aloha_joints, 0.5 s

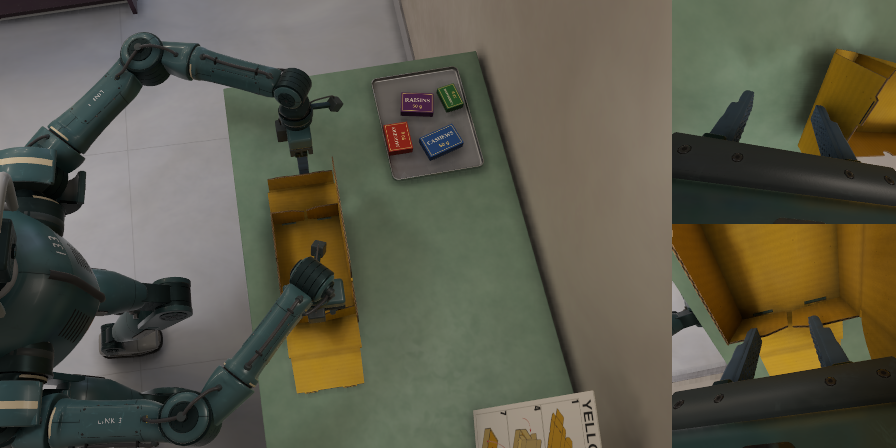R joints 96 8 -88 57 94 -96 -44, 565 -39 875, -1 0 -100, 100 6 -1, 55. L joints 102 48 -101 71 110 -85 27, 555 301 873, 1 -23 -97, 8 -97 23, 66. Torso joints 247. Base. Camera 603 -391 2215, 1 37 -93, 100 -7 -2
[1.786, 0.829, -1.763, 1.235, 1.925, -1.491, 0.465, 0.60, 1.669, 0.137, -1.538, 0.989, 1.637, -1.674, -0.770, 0.50, 0.247, 0.000, 0.000, 0.000]

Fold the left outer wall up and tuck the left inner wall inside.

[1.866, 0.764, -1.809, 1.446, 1.787, -1.363, 0.725, 0.60, 1.649, 0.141, -1.549, 1.000, 1.626, -1.651, -0.766, 0.50, 0.246, 0.000, 0.000, 0.000]
